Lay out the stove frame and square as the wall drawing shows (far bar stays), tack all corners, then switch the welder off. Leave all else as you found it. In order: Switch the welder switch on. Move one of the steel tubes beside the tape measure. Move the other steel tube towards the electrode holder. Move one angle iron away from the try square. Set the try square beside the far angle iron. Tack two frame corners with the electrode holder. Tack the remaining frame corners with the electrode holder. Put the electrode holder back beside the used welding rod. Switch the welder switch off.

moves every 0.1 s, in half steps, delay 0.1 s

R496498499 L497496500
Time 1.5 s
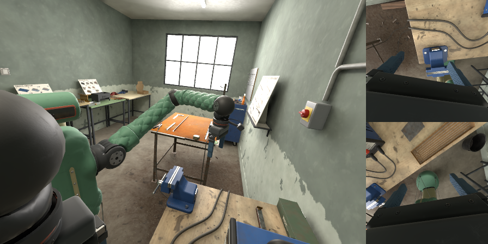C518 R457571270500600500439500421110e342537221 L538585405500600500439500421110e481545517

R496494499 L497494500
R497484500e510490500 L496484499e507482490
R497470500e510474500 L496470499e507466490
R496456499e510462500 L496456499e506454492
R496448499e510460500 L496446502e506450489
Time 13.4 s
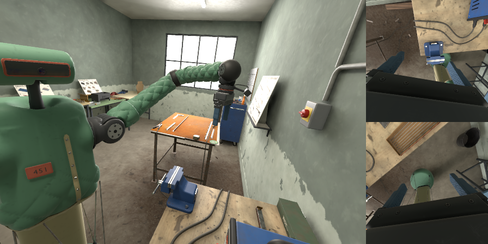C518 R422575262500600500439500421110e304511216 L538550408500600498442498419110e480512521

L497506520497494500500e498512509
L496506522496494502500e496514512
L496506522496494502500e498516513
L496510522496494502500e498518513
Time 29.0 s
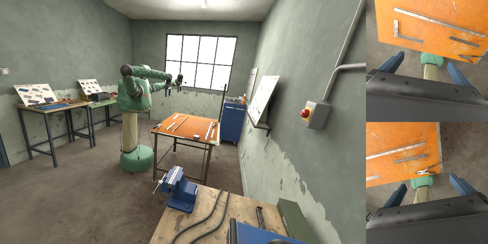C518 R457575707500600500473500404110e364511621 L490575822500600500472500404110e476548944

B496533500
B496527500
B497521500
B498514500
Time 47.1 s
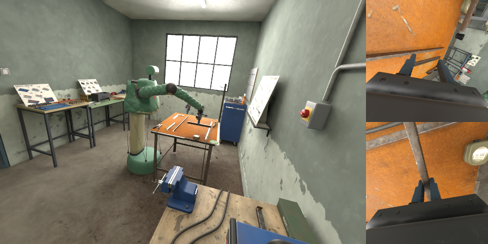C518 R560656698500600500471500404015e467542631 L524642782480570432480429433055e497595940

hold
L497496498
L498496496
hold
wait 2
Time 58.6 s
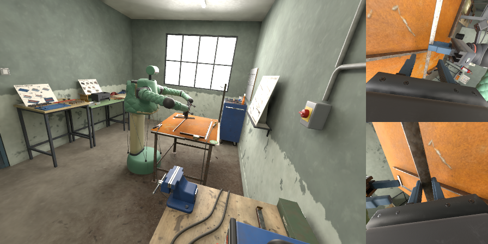C518 R526656767513575564493566425025e464577623 L525642782480571432480429433055e498595939

R524488511512522507500
R517490508508514503500e508508509
R508494503504508501500e507506508
Re507502508
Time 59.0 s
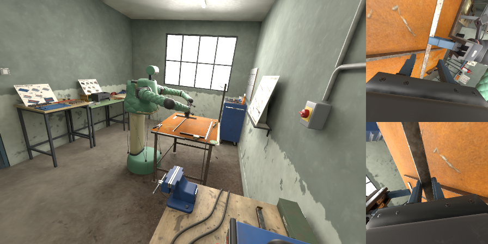C518 R531655769520571568480571432025e465579624 L525642782480570432480429433055e498595939

hold
hold
hold
hold
R497496498
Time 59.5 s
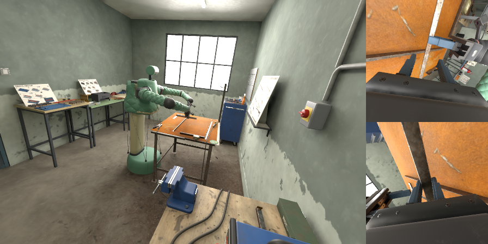C518 R531655769521571568480571432025e466578624 L525642782480570432480429433055e498595939

hold
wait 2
L494512485
L488528469
R497496498 L487538458502502501500
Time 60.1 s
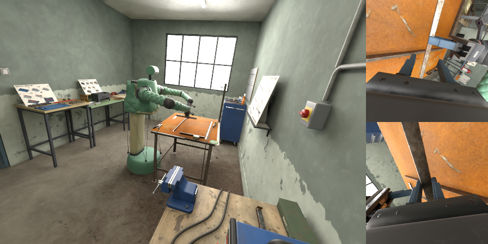C518 R531654769521571568480571432025e465578624 L524644780480570432480429433055e498596939

L487538458
L489534464
L489526472
L489520477
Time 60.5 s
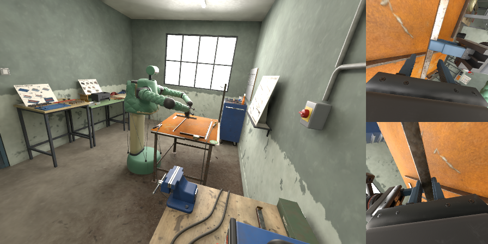C518 R531655769521571568480571432025e465578624 L522652772479571433480429432055e504601932

L490516480
L495510486
L498502493
hold
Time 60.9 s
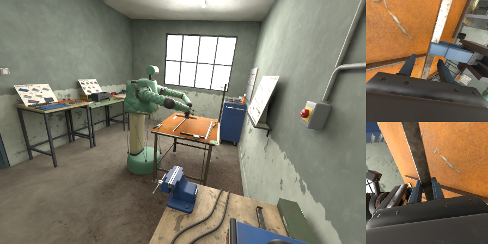C518 R531654769521571568480571432025e465578624 L521655769479571433479429432055e506604929

L497496500500500500460
L497496500500500500460
L498496499500500500460
L497498498501500498460
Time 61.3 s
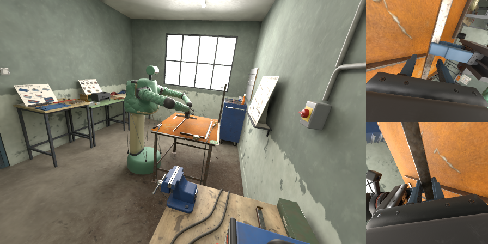C518 R531654769521571568480571432025e465578624 L521655769479571432480429432040e506604929

L497498498501500498471
hold
hold
L497498500
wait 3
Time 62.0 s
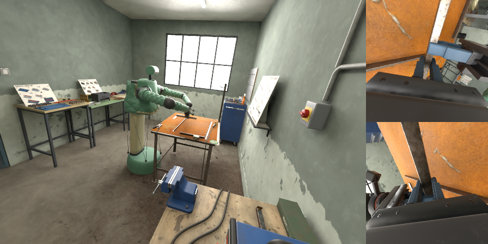C518 R531655769520571568480571432025e466578624 L521655769479571433479429432015e506604929

hold
R497496498500500500530
hold
hold
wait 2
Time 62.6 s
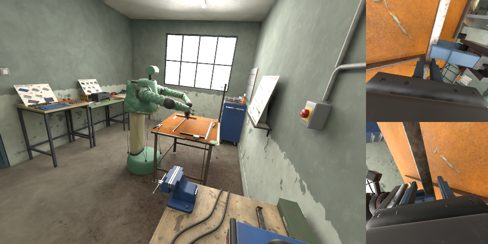C518 R531654769520571568480571432055e465578624 L521656769479571433479430432015e506604929

hold
R495494496 L499492502
R492478481 L504478515
R486460465500502500490 L512464534
R481450458496508502500 L537464547510500497500e491472516
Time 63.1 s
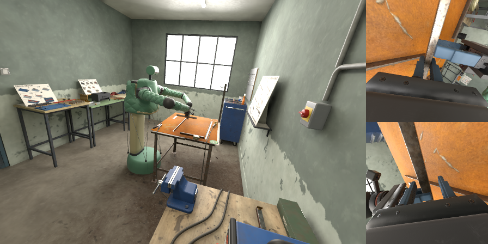C518 R531652766520571568479571432055e464577622 L522653771479571433479430432015e506603930

R479452462491516506500 L564474555519500494500e501468508
R485474484486524509500 L584490555525500493500e514476491
R489498504484530511500 L595504553529500491500e523480482
R491508518484532511500 L600508550530500490500
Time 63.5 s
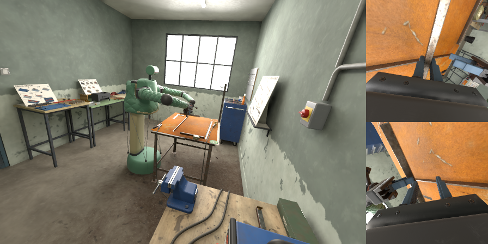C518 R527645761525576560467565431045e459568619 L536650782482580443477440424015e504597933

R490508520484532511500 L599508548530500490500
R490504517483532510500 L594506548532500491500
R486504515483532510500 L594504548532500491500
R486504515483534510500e546488552 L596504549533500489500e538486459
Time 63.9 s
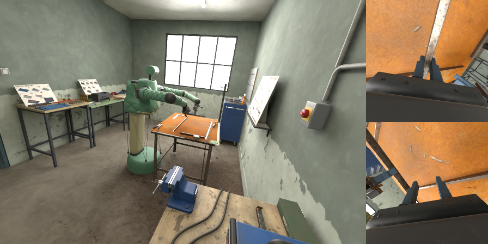C518 R526647765531585543446553434045e467565626 L557652792487591461473459413015e509593928

R488506516484532511500e547486555 L595504550531500488500e536482462
R487506518484532511500 L597504550530498490500
R487508518484532511500 L596504549530498490500
R487506518483532510500 L588504546530500490500
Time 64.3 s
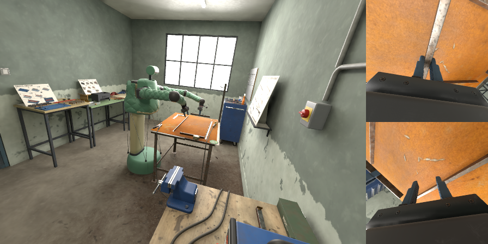C518 R524649768532591526428541444045e476562636 L577654803494598481472480406015e515589922

R486504515483532510500 L579502541527500490500
R485504516483532510500 L563498532520500493500
R484504515484532511500 L542498521514500495500
R484504515484532511500e539492569 L520496510510500497500
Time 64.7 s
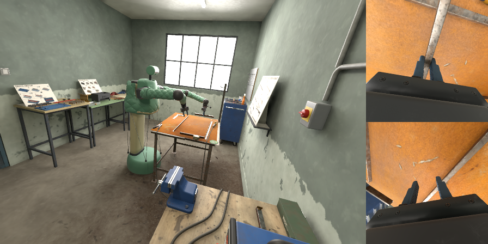C518 R522651772529595508414529458045e485559648 L593655810499600498471497404015e520588915

R485504516483532512500 L506494502504500498500
R484504518482532511500
R482506517483532510500
R482504517484532511500
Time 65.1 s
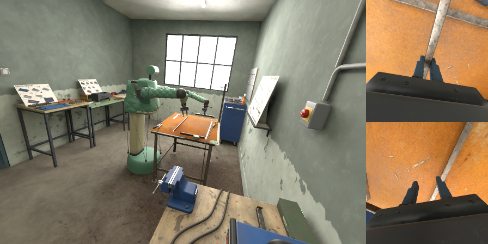C518 R519652776520597490404518477045e492556661 L595656811500600500471500404015e521587914

R484504518484532511500
R484502518484530511500
R482502517484530511500
R482502517484532511500
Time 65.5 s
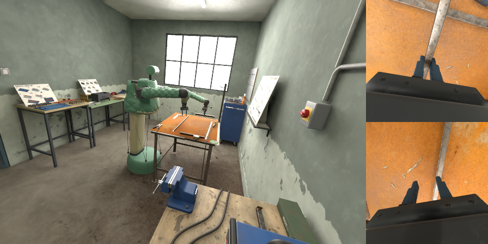C518 R516654780509597476400508498045e498557674 L595656811500600500471500404015e521587914

R482504517483532510500
R484502518484530511500
R485502516486526509500
R486500512490522507500e511512538
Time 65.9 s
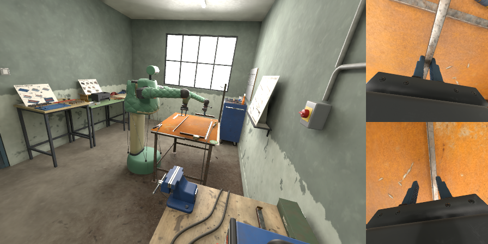C518 R513655784494593465402501520045e502559684 L595656811500600500471500404015e521587914

R490500507492514504500
R495496504496508502500
hold
hold
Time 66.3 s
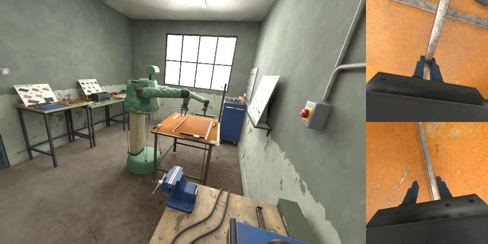C518 R512655785488591461404500529045e503559690 L595656811500600500471500404015e521587914

hold
R497514498510500497491 L493508522
R497528498516500495500 L489520549
R497540498523500492500 L484534572e470508540
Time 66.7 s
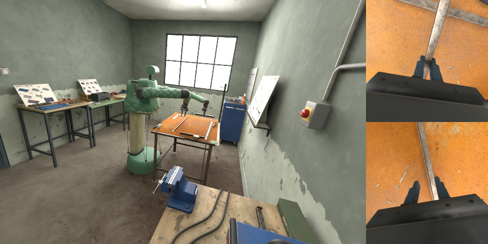C518 R512657785489593465404499529036e503560688 L594657814500600500471500404015e520587915

R498546499526500492500 L480540587
R498548496529500491500 L480542595
R498548496529500491500 L480542595
R498546496529500491500 L481542583
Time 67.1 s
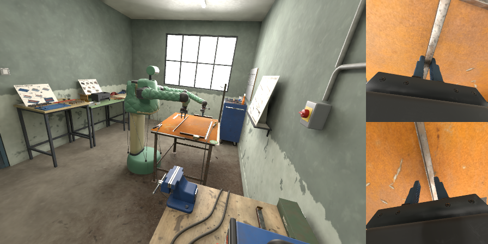C518 R512667785494598483404500529036e501569678 L591666833500600500471500404015e511588926

R498544496526500492500 L484540568
R500542497520500493500 L491540543
R498540499514500495500e495538486 L496540519e501512496
R498536499 L499536504501500498500e514510485
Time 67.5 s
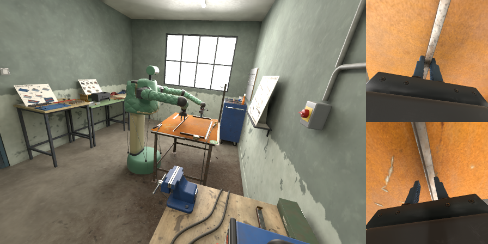C518 R512677785500600499404500529036e497579667 L589676845499600500471500404015e504591934

R498530499501500498464 L503528500
R497516500500500500500 L504520498
R497502500 L505508496
L502500497
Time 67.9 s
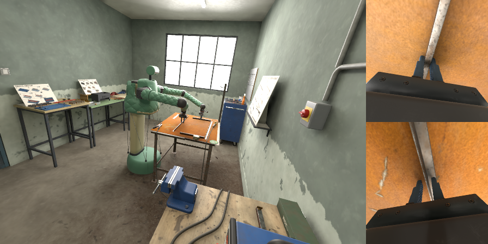C518 R512682785500600500404500529012e496583667 L590683845500600500471500404015e505592933

R497498498 L500502497498500499523
hold
hold
L498498499501500498500
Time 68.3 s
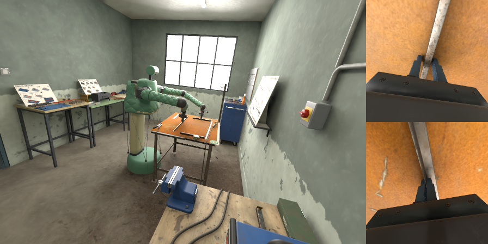C518 R512682785500600500404500529003e496583667 L590683845500600500471500404037e505593933

R497494498
R497480498
R498460499 L496492499
R499442502 L496468499
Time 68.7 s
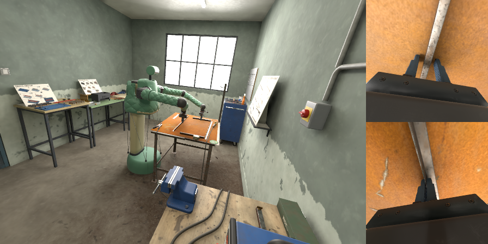C518 R512681784500600500404500529003e496583667 L591683845500600500471500404038e505593933

R497434500 L498442499
R496442499 L498420499
R496456499 L497410498
R498474499 L497406498e503478500
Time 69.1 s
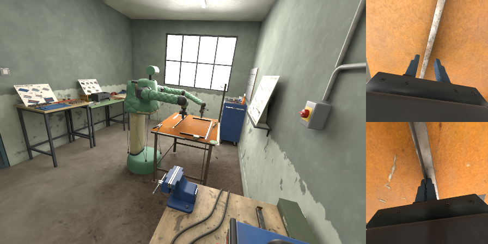C518 R512670785500600500404500529003e496576666 L590671845500600500471500404038e504590934

L498412499e504478498
L498428499e505482496
R498494499 L498450499e508492493
L498470499e509498492
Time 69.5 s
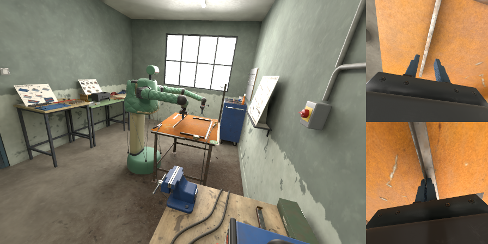C518 R512669785500600500404500529003e496575665 L590655845501600500471500404038e503585936

L496488499e509504492
Le509506492
hold
hold
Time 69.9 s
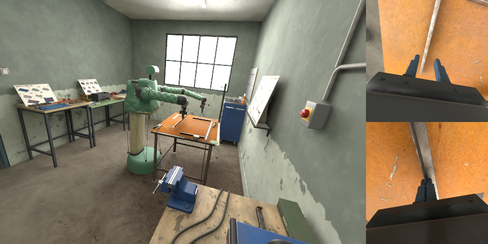C518 R512669785500600500404500529003e496575665 L590653845500600500471500404038e503584936

hold
R514492478 L474498508
R531492455 L448498519
R544500438 L423496530
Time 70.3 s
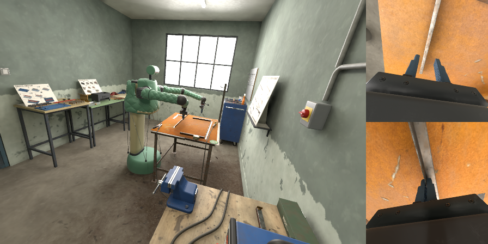C518 R514669782500600500404500529003e495575664 L587653846500600500471500404038e501584937

R548510436 L407494535
R540522450 L401496539
R531530468 L400496540
R521536485e504524508 L403498540
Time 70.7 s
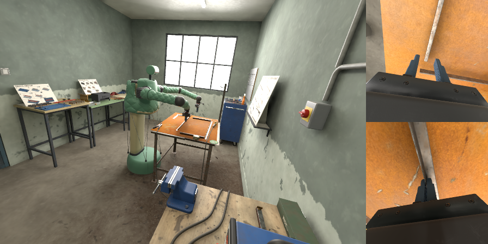C518 R523673770500600501404500529003e490576655 L569653854501600500471500404038e488583948

R518536493e508524513 L402498542499500502517e433484540
R514526495e506524512 L400498540e426486540
R509512494e504520511 L401494539
R506502495e504512511 L399496539
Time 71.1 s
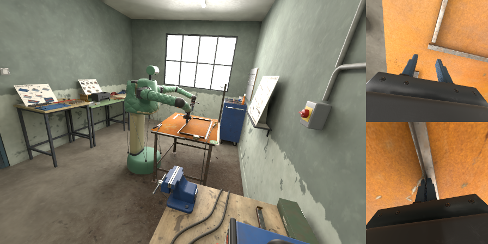C518 R527681769500600500404500529003e491581656 L549653863501600500471500404054e471580959

R505498496e504506508 L399496539
R505494496e504506508 L399496539
R505492496e504504508 L400496540
R505492496e504502508 L400496540
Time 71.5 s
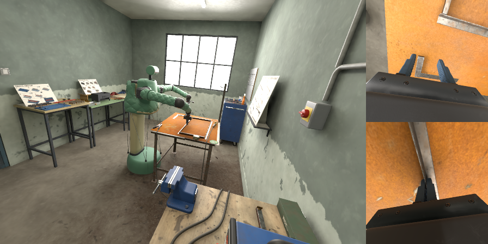C518 R529682768500600500404500529003e491582656 L528653872500600500471500404055e451576967

R504492498 L403498537
R504492498 L409498535
R507492498 L415496534e416482510
R508492496 L434496526e432490507
